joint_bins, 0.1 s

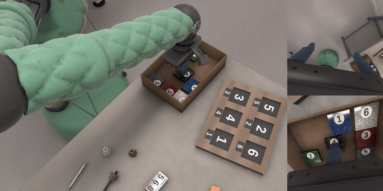R joints -33 128 27 132 106 -61 96, 570 -308 828, 1 0 -100, -63 -78 0, 0. L joints 112 25 -93 87 109 -97 62, 809 12 1055, 0 0 -100, 0 -100 0, 110. Torso joints 453. Camera 569 -847 1582, -13 50 -85, 99 7 -12

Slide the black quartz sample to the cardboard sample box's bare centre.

132 131 126 132 119 129 136 93 128 128 128 128 128 128 128 255 128
